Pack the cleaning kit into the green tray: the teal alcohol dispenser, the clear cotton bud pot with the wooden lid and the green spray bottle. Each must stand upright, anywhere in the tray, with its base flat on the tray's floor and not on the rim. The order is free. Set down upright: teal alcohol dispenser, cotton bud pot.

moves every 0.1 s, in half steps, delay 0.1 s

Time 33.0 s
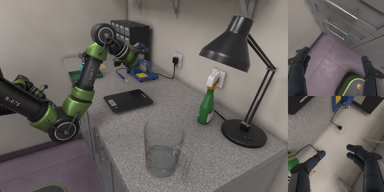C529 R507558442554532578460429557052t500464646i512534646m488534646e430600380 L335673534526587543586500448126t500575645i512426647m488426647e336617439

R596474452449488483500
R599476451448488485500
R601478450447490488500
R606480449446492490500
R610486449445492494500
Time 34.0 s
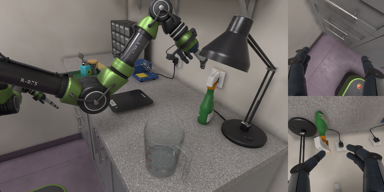C529 R554554420548577543442491581053t500464646i512535646m488534646e459571383 L335673534526587543586500448126t500575645i512426647m488426647e336617439

R565516469480498502500
R530508485
hold
R498498499
R498498499
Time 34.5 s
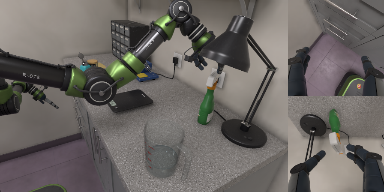C529 R565557415546582534441500580053t500464646i512535646m488534646e465562382 L335673534526587543586500448126t500575645i512426647m488426647e336617439

R496502499
R487526489
R476552483
R471576480500502500500
R478582484
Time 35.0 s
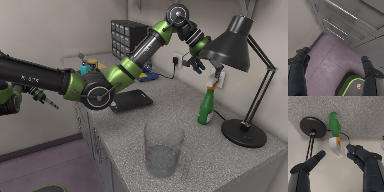C529 R562562414546582534441500581053t500464646i512535646m488534646e463566381 L335673534526587543586500448126t500575645i512426647m488426647e336617439

R498584499500502500500
R520578515t500504500i500496500m500496500
R539568528t500505500i500495500m500495500
R547552535t500505500
R544536532t500505500i500495500m500495500
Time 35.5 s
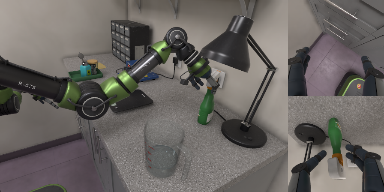C529 R565579415546582533442500581046t500468646i512531646m488531646e459574380 L335673534526587543586500448126t500575645i512426647m488426647e336617439

R534524524t500504500i500495500m500495500
R519512513t500506498m500496499
Rt500502500m500498500
Rt500506499i500497500m500496500
R498498499t500499501i500500501m500500501
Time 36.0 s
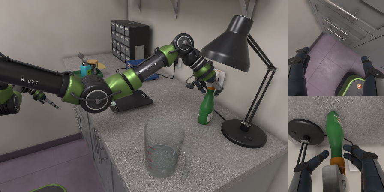C529 R571583420547582533442500581035t500474645i512526646m488526646e461569382 L335673534526587543586500448126t500575645i512426647m488426647e336617439

hold
Rt500503500i500496500m500497500
Rt500505500i500494500m500495500
hold
Rt500505500i500494500m500495500
Rt500505500i500494500m500495500
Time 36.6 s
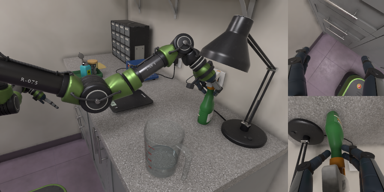C529 R571583420547582533442500581026t500478645i512521647m488522647e461569382 L335673534526587543586500448126t500575645i512426647m488426647e336617439

Rt500499500i500499499m500495500
Rt500499500m500495500
Rt500510497i500491497m500494498
Rt500520492i500484495m500488495
Rt500521492i500484495m500488495
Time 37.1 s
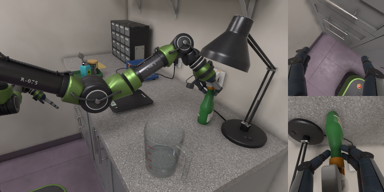C529 R571583420547582533442500581021t500480646i512519646m488517647e461569382 L335673534526587543586500448126t500575645i512426647m488426647e336617439

R499494497t500518492i500485495
R498476499
R493454502i500484495m500488495
R470430515501498498500t500519492i500483494m500486494
R437420531501494498500t500520491i500480492m500484493
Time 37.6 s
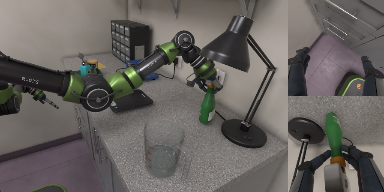C529 R571580420546582533442500581019t500482645i512519647m488518647e462568382 L335673534526587543586500448126t500575645i512426647m488426647e336617439

R404432548500488500500t500522490i500479491m500482492
R386450556500484500500i500478491
R374466559499480502500t500523490
R371474557499480502500
R369474555499478502500
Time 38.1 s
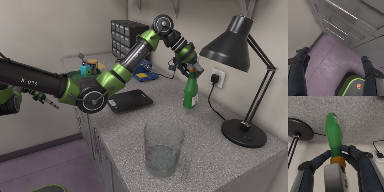C529 R550569431543582538434500575019t500482645i512519647m488517646e456573387 L335673534526587543586500448126t500575645i512426647m488426647e336617439

R369476557499478502500
R369478557499476504500
R368480559499476504500
R370480559499474502500
R371482562499474502500
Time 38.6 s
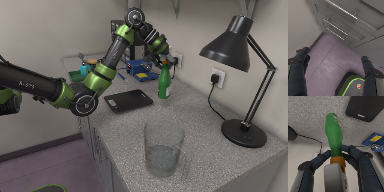C529 R523565444535583543423500563019t500482645i512519647m488517646e445581393 L335673534526587543586500448126t500575645i512426647m488426647e336617439

R371480562501474503500
R371482562501474503500
R372480560501472503500
R372482560499472502500
R372480560499472502500
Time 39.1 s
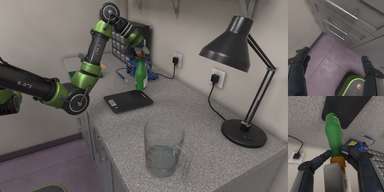C529 R496561458526583550412499547019t500482645i512519647m488517646e434585400 L335673534526587543586500448126t500575645i512426647m488426647e336617439

R372482560499472502500
R374482561501472503500
R374484561502472501500
R375484563502472501500
R375484563500472500500
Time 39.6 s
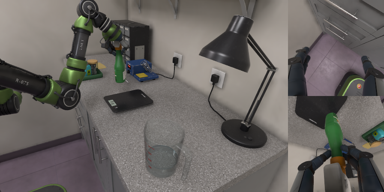C529 R469558472515583553404498528019t500482645i512519647m488517646e423586408 L335673534526587543586500448126t500575645i512426647m488426647e336617439

R376484566500472500500
R377484564500472500500
R375484563501472503500
R375484563501472503500
R373482563501474503500
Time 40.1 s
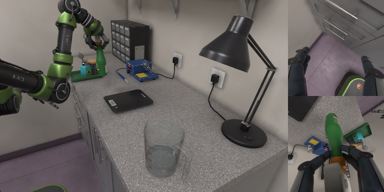C529 R442556487503583555400498508019t500482645i512519647m488517646e410584416 L335673534526587543586500448126t500575645i512426647m488426647e336617438

R376482561499474502500t500522491
R377484564499476502500
R379488569501476503500
R385496577502478501500
R391502585504478499500
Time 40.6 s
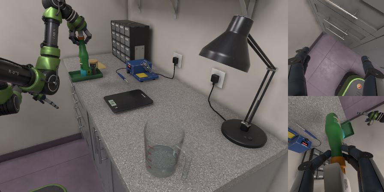C529 R416554502492584554401497490019t500482645i512519647m488517646e398579422 L335673534526587543586500448126t500575645i512426647m488426647e336617438

R399512592505480497500
R408520598505482497500
R421524596505486497500
R435524586507488498500
R459516558
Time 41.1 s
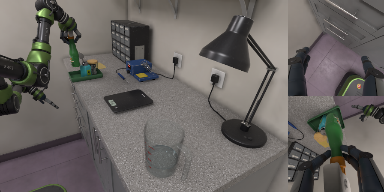C529 R396558523486583554403499477019t500482645i512519647m488517646e387574427 L335673534526587543586500448126t500575645i512426647m488426647e336617438

hold
R496496505503500499500
hold
hold
R500524494499500502500
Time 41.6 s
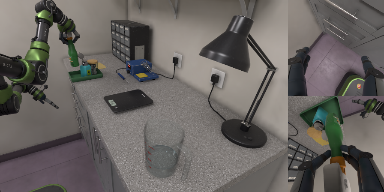C529 R392560529486582555403500475019t500482645i512519647m488517646e385571428 L335673534526587543586500448126t500575645i512426647m488426647e336617438

R500554494497500503500i500477490
R500580494495500503500
R501584496
R499574496
R499562496
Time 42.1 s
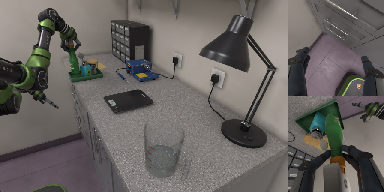C529 R392574528485583553403498475019t500482645i512519647m488517646e385577425 L335673534526587543586500448126t500575645i512426647m488426647e336617438

R499542496
R499528496
R500514494
R499506496t500516494i500483493m500486495
Rt500506498i500494498m500495498
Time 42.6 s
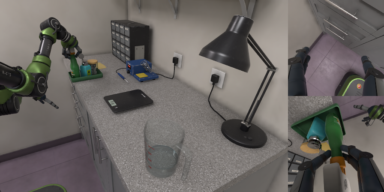C529 R392582528485583553403498475019t500482645i512519647m488517646e385582421 L335673534526587543586500448126t500575645i512426647m488426647e336617438

Rt500499500i500501500m500501500
Rt500498500i500502500m500502500
Rt500497500i500503500m500503500
Rt500496500i500504500m500504500
Rt500488500i500510500m500512500
Rt500489500
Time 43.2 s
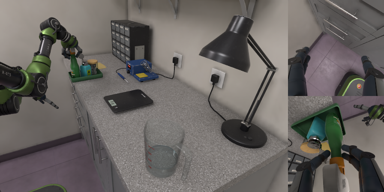C529 R392582528485583554403498475028t500477645i512523647m488522647e385582421 L335673534526587543586500448126t500575645i512426647m488426647e336617438

Rt500493500m500508500
hold
hold
hold
R499468497
R499436497
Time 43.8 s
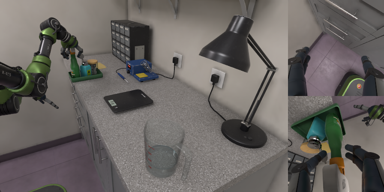C529 R392582528485583553403498475046t500468645i512531647m488531647e385582421 L335673534526587543586500448126t500575645i512426647m488426647e336617438

R499400497
R499386496t500496500i500504500m500504500
R499376496t500494500i500506500m500506500
R499374496t500495500
R499374497
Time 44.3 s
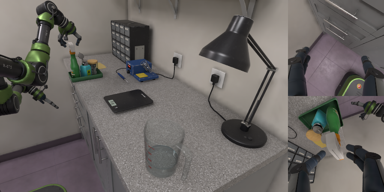C529 R392561528485583554403498475053t500464645i512535647m488535647e385573428 L335673534526587543586500448126t500575645i512426647m488426647e336617438

R499376497
R499384497
R499400496
R499434496
R499466496
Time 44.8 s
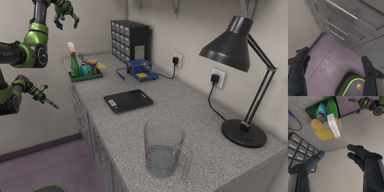C529 R392537528485583554403498475057t500462645i512537647m488537647e385556436 L335673534526587543586500448126t500575645i512426647m488426647e336617438

hold
hold
hold
hold
hold
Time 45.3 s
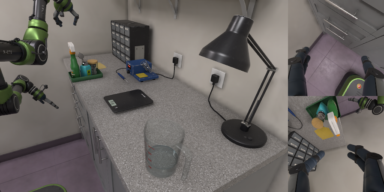C529 R392535528485583553403498475057t500462645i512537647m488537647e385553437 L335673534526587543586500448126t500575645i512426647m488426647e336617438

hold
hold
hold
hold
hold
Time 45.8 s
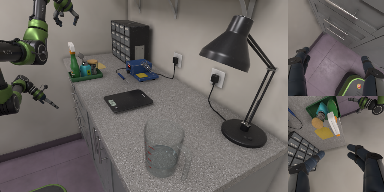C529 R392535528485583554403498475057t500462645i512537647m488537647e385553437 L335673534526587543586500448126t500575645i512426647m488426647e336617438

done
